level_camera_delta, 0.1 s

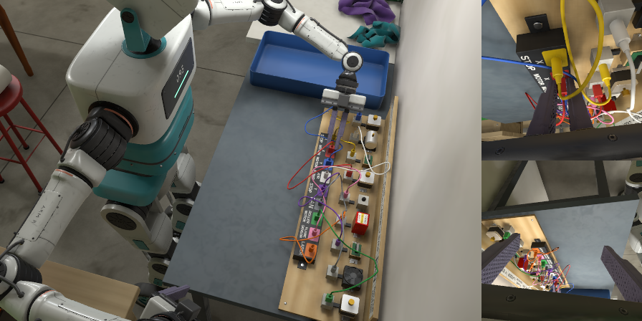R -59 903 291, 33 82 47, -82 0 57, 128. L 294 1062 858, -20 70 -69, 96 0 -28, 15. Base. Camera 1124, 0 80 60, 100 -1 0

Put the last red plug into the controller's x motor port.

R501500500500500500501 L501518505503499500485 B500500500
